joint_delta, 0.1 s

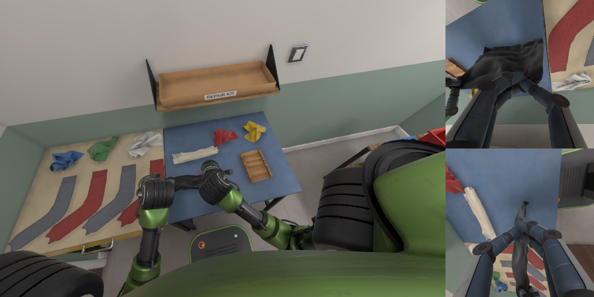R joints -49 -14 137 -37 -84 -134, 366 -19 1000, 21 7 -97, -97 9 -21, 0, tips 0 -7 145, 12 2 146, -12 4 147. L joints -27 -20 147 -41 -100 -97, 375 151 1024, 37 -18 -91, 43 90 -1, 0, tips 0 9 145, 12 -2 146, -12 -3 146. Torso joints 678. Base. Camera 98 -16 1669, 51 -12 -85, -23 -97 0

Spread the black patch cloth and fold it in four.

R504501496503505499500t500528482i500478488m500477487 L504503496503502496500t500474484i500522487m500522487 B500500500
